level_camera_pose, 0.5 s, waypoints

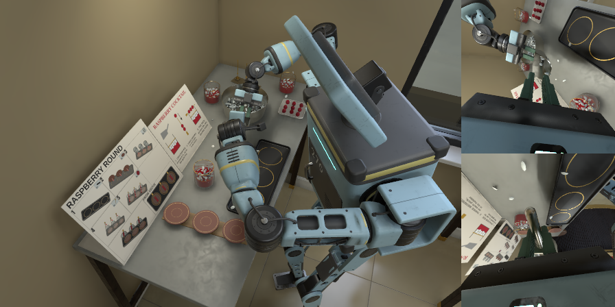R 60 943 1047, -22 74 -63, 97 11 -21, 15. L 39 829 901, 13 59 80, -9 81 -58, 17. Base. Camera 1970, 1 74 68, 100 -1 0
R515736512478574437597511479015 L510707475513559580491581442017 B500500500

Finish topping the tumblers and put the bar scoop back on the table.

R515736512478574437597511479000 L508717476513551585488586450030
